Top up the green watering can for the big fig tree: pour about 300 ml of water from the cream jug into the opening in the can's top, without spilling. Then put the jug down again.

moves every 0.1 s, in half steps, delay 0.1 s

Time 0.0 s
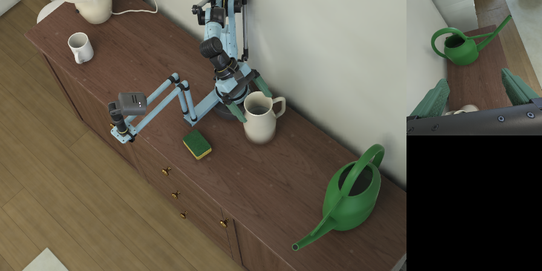C562 R492870463550575457429507430094

hold
R500502502498494502500
R503504504495484509500
R505506509492468515500
R510510513487452524500
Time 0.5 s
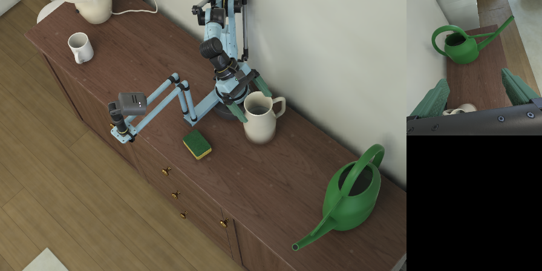C562 R493871464550577460436501423094

R510514517484438529500
R511516519480428533500
R511518521478424531500
R511518521478424531500
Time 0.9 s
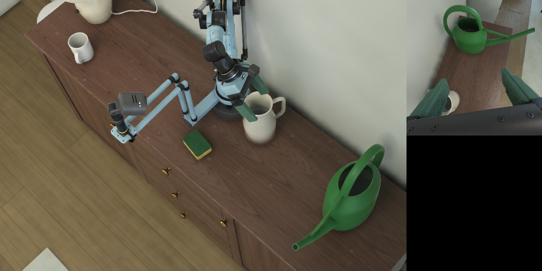C562 R495874468549583474484479404094

R511518521480422529500
R511518521480422527500
R511518523479420525500
R511520523479420525496
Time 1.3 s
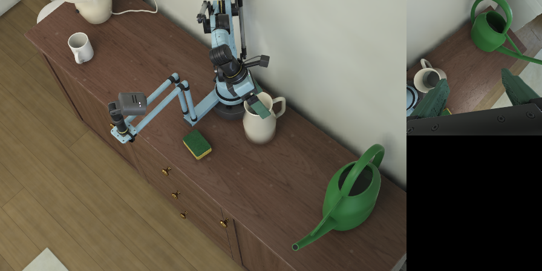C562 R497878471544588485532469411094

R511520523481420523500
R509522523481420521491
R510522525481418521500
R510522525483418521495
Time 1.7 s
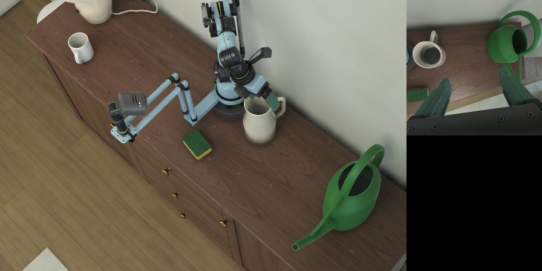C562 R499882476536593495577467445085

R510524527484418518500
R510526527484420516495
R510528529484418516500
R512528531486416516496
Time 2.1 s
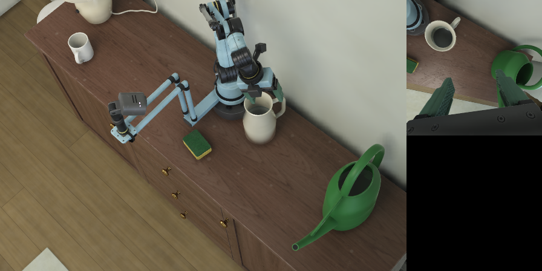C562 R501887482524597502597476505071

R513530533488416516500
R513534535488418516495
R511536537490418516500
R511540539490416516495
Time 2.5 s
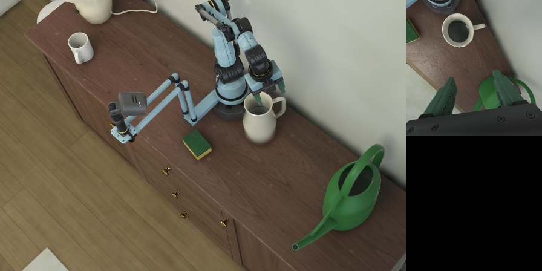C562 R503893488513599504585487552066

R512544541492416515500
R514548544492416515495
R515554550494416515500
R515558552496418515496
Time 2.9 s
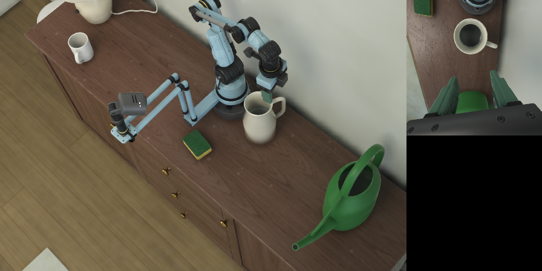C562 R506902496500600502544498590056

R516566556496416515500
R516572560498416516495
R514576557498420516500
R511572549500426516500
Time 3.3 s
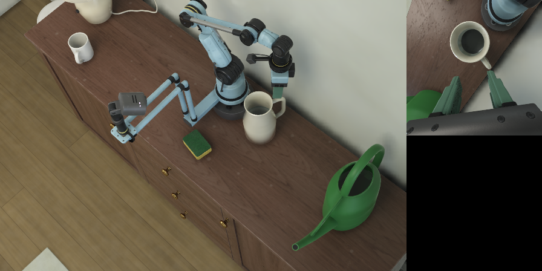C562 R509916507489599497490502599047

R507558533500440512500
R503540520501458508500
R501522508501476504500
hold
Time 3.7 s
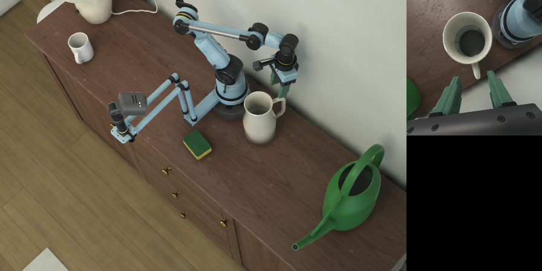C562 R510925512484599493459500591047

hold
hold
R500510500500500500495
R500526500500500500494
R500544502
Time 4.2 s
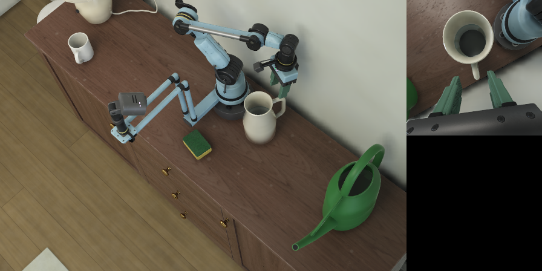C562 R510926512484599493458500591047

R502558502
R502566502500498500500
R502570502500498500496
R502564502
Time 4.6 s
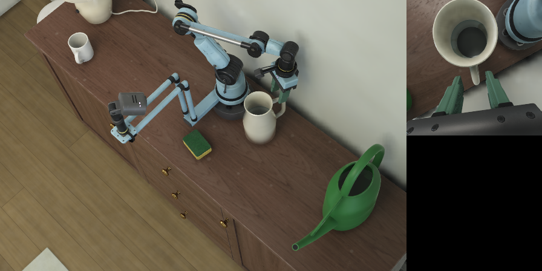C562 R510938512484598493457500590037

R500558500
R498548498
R496542499500500500497
R494534497
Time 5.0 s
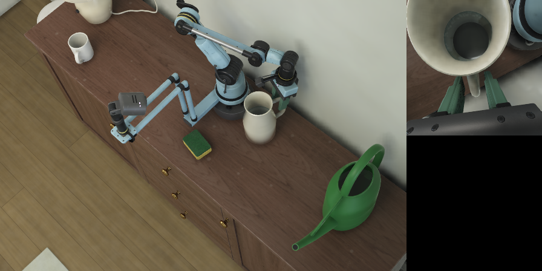C562 R510949512484598493457500590034

R494530497
R491524495
R494518497
R495510497
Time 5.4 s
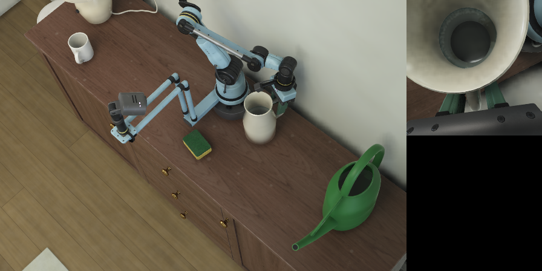C562 R509954512484598493457500590034

R498504498500500500497
hold
R500498500500500500466
hold
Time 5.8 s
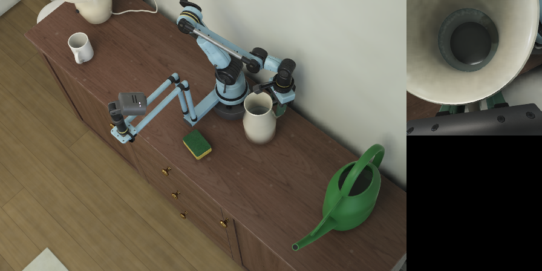C562 R508955511484598493457500590024

R500500500
hold
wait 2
R500492500
R500482500
